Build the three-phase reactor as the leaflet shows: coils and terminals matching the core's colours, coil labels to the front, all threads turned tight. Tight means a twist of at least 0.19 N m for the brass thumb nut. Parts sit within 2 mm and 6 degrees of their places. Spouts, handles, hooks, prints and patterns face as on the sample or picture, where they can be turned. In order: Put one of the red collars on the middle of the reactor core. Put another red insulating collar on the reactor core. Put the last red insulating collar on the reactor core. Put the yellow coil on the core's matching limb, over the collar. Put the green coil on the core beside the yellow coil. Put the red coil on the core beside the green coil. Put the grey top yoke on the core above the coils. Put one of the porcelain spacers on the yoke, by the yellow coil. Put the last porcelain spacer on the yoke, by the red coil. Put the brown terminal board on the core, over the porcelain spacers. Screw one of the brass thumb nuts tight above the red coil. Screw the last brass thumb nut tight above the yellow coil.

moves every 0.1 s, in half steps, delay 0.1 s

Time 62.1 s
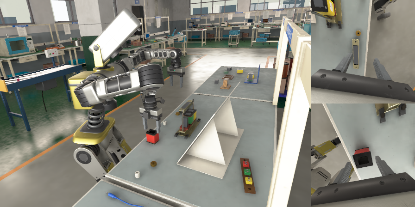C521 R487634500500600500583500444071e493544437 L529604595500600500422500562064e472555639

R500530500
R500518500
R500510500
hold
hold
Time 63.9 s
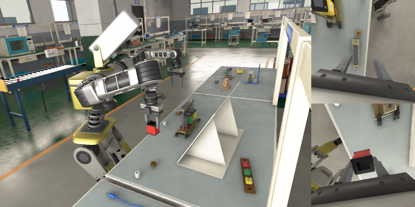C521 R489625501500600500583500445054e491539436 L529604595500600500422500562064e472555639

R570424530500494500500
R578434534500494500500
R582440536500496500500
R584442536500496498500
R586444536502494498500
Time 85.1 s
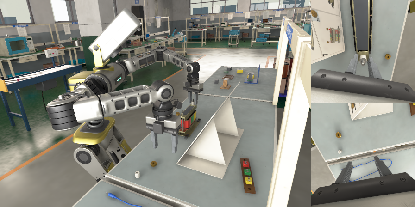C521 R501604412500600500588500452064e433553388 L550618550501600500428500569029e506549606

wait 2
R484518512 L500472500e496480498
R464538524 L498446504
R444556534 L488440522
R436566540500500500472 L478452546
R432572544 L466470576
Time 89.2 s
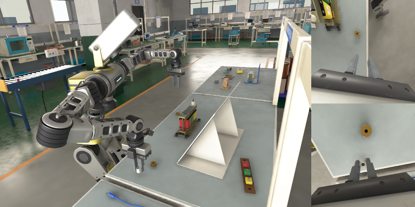C521 R474641435500600500588500452019e424565387 L529604595500600500427500569029e472554639

R558458584
R562456584
R560456586
R560458586
R560458584
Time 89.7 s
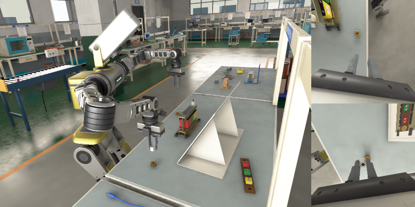C521 R490630457500600500588500452019e455558393 L529604595500600500427500569029e472554639

R560458584
R560458584e580468570
R560458584
R560458584
R560458584
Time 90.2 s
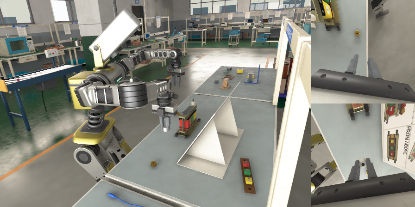C521 R506619479499600500588500452019e479551411 L529604595500600500427500569029e472554639

R560458584
R560458584
R560458584
R558460582
R550472570
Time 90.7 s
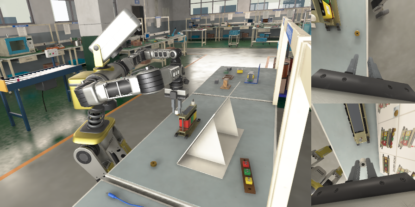C521 R522607502499600500588500452019e492547433 L529604595500600500427500569029e472554639

R540486556
R524502532
R510512514
R504514502
R502512500
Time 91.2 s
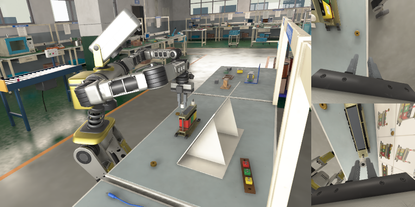C521 R529606512500600500588500452019e497547448 L529604595500600500427500569029e472554639

hold
hold
hold
R500504498
R500506498
R500508500
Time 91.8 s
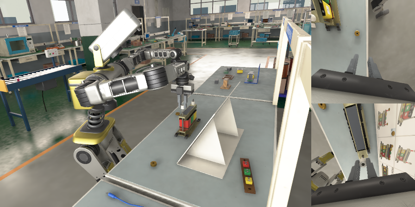C521 R529607512500600500588500452019e497548448 L529604595500600500427500569029e472554639

R500510500
R500512500
R500512500
R500516500
R500520500
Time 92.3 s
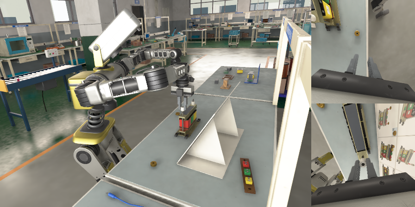C521 R529610512500600500588500452019e497549447 L529604595500600500427500569029e472554639

R500526500
R500530500
R500526500e500506498
R500520500
R500510500
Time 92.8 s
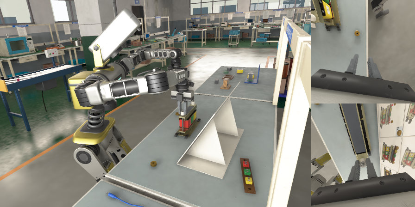C521 R529617512500600500588500452019e498552448 L529604595500600500427500569029e472554639

hold
hold
R500500500
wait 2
R500500500500500498510
hold
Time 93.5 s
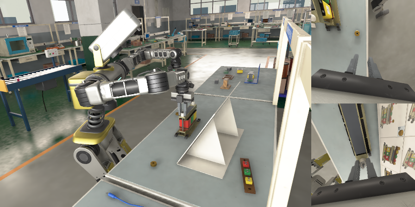C521 R529618512500600500588500452019e498552448 L529604595500600500427500569029e472554639

hold
hold
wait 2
R500474500
R500446496500502500500
R494434478500508500500
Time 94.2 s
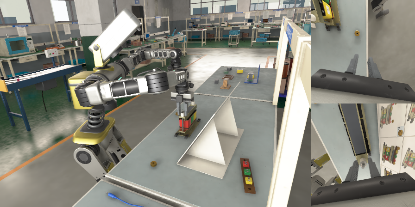C521 R529617512501600500588499452029e497551447 L529604595500600500427500569029e472554639

R488438456500520500500
R482446432500544500500
R476454416500568500500
R473460410500580500500
R474464412500582502500
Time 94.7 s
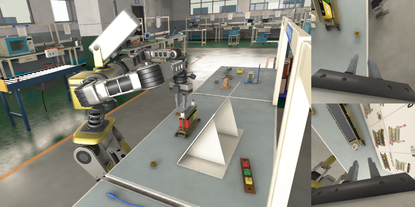C521 R525601498501600500569499428029e491542434 L529604595500600500427500569029e472554639

R474464412500580502500e448470432
R474464412500580502524
R476462412500582500500
R476462412500582500500
R476462412500582502500
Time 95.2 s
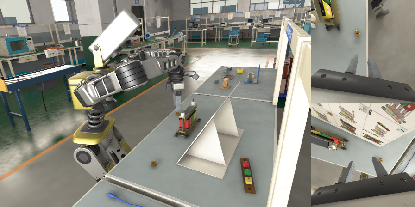C521 R518591475501600500502500400053e477536416 L529604595500600500427500569029e472554639

R474464412500580502500
R474464412500580502500
R476462412498580500500e434494460
R476462410498578500500e434496464
R476464414500572500500
